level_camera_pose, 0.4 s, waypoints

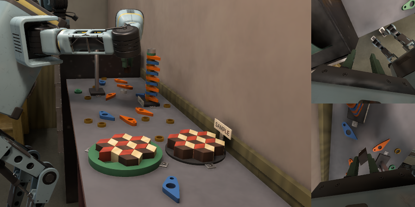R -117 253 1397, 1 100 1, -65 2 -76, 26. L -491 200 1642, 0 100 1, -32 0 -95, 43. Base. Camera 401, 1 30 95, 100 -5 0
R471563599501600501435502424026 L377550661500600501468500405043 B500500500

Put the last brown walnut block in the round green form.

R471567561500600501452501412023 L377550660
